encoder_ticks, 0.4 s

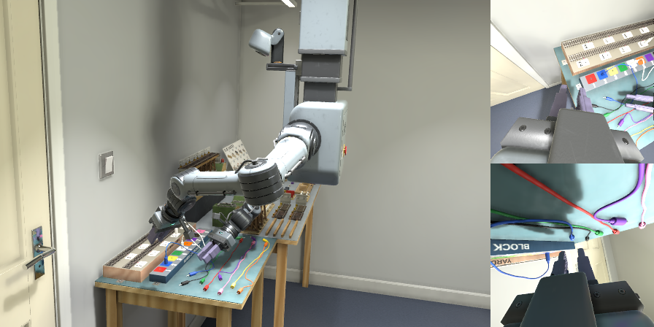R joints 43 25 -103 103 13 -34 -130, 377 126 56, 48 70 -53, -83 56 0, 22. L joints 5 83 -21 123 -39 -14 83, 467 337 197, 56 -31 -77, -49 -87 0, 22. Torso joints 639. Base. Camera -160 1652 735, 24 -95 -20, -97 -25 3
2542,2330,875,3222,2201,1667,572,22,2105,2990,1805,3444,1603,1891,2993,22,639,0,0,2048

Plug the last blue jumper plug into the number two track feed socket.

2521,2244,885,3096,2205,1689,587,22,2105,2988,1804,3443,1602,1891,2992,22,639,0,0,2048
